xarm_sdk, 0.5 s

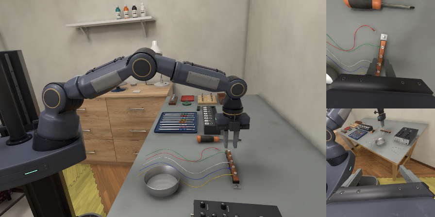R 468 -43 274, -20 80 -56, 98 16 -11, 110. L 374 735 78, -1 0 -100, 51 86 0, 22. Camera 847 261 465, -86 38 -34, 42 90 -7
right.set_servo_cartesian([467.6, -42.7, 274.2, -168.7, -54.9, 90.1])
right.set_gripper_position(850)
left.set_servo_cartesian([374.0, 734.9, 77.9, -179.7, -0.2, 149.4])
left.set_gripper_position(173)

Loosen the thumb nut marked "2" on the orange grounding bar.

right.set_servo_cartesian([467.8, -42.5, 274.2, -168.8, -55.0, 90.2])
left.set_servo_cartesian([375.9, 736.6, 45.4, -179.8, -0.1, 149.5])
